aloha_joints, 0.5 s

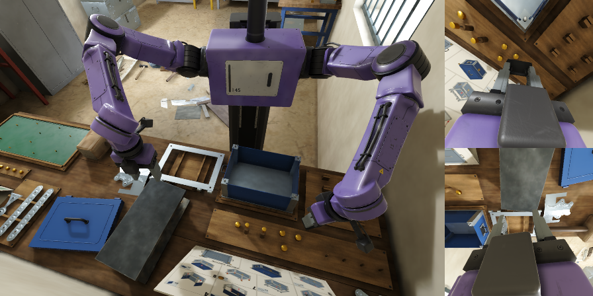R joints 143 45 36 95 -28 -93 57, 521 -300 244, 0 0 -100, 1 -100 0, 56. L joints 123 22 35 74 -12 -81 -116, 580 192 150, -11 -12 -99, -32 94 -8, 38. Torso joints 718. Base. Camera 815 -25 765, -62 -10 -78, -10 99 -4
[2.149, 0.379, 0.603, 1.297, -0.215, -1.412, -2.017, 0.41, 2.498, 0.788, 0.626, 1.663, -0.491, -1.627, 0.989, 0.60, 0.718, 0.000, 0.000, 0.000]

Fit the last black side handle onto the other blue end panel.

[2.347, 0.512, 0.429, 1.514, 0.099, -1.313, -1.348, 0.30, 2.497, 0.788, 0.626, 1.662, -0.491, -1.627, 0.989, 0.60, 0.719, 0.000, 0.000, 0.000]
